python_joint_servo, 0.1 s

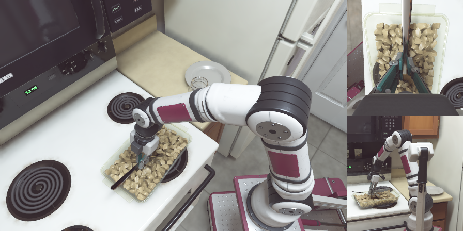R joints 12 18 -15 112 22 47 -93, 744 -155 1004, 18 13 -97, 78 -62 6, 9. Torso joints 375. Camera 649 207 1780, -3 -58 -81, -100 5 0
arm.servo_j([0.211, 0.314, -0.265, 1.953, 0.390, 0.817, -1.621])
arm.gripper.move(0.009)
torso.move(0.375)

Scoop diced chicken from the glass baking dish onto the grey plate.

arm.servo_j([0.087, 0.340, -0.337, 1.931, 0.209, 0.823, -1.447])
arm.gripper.move(0.000)
